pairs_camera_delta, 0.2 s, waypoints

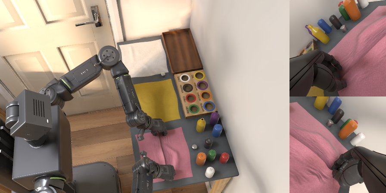R 99 349 1306, 6 52 85, 99 -15 2, 0, tips 15 38 99, 20 47 104, 5 43 101, -8 33 51, -18 33 46. L 69 182 1408, 6 52 85, -99 15 -3, 18, tips 12 -23 105, 20 -61 105, 5 -47 105, -8 -34 56, -18 -33 50. Base. Camera 1311, -6 -52 -85

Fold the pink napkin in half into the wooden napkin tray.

R: position x=+0 y=+2 z=+2 rotation rx=-0.1 ry=-0.1 rz=+0.1 thumb thumb_x=+1 thumb_y=+14 thumb_z=-7 index index_x=-3 index_y=-14 index_z=-5 middle middle_x=+0 middle_y=-9 middle_z=-3 ring ring_x=+0 ring_y=+0 ring_z=-2 little little_x=+0 little_y=+0 little_z=-2 | L: position x=+1 y=+1 z=+2 rotation rx=+0.1 ry=+0.0 rz=-0.1 grip=-7 thumb thumb_x=+0 thumb_y=-3 thumb_z=-1 index index_x=+0 index_y=+0 index_z=+0 middle middle_x=+0 middle_y=+5 middle_z=+0 ring ring_x=+0 ring_y=-1 ring_z=+0 little little_x=+0 little_y=+0 little_z=+0 | base forward=+0 left=+0 turn_left=+0.0
